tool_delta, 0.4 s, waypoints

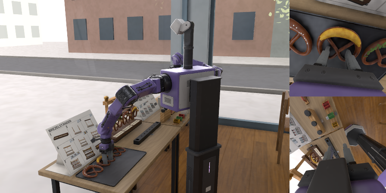R 260 419 2112, 0 100 0, 79 0 -61, 35. L -240 775 1465, 5 100 -2, 42 0 91, 50. Base. Camera 792, 0 24 97, 100 1 0

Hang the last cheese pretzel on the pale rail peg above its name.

R500500500 L500500500500500500497 B500500500
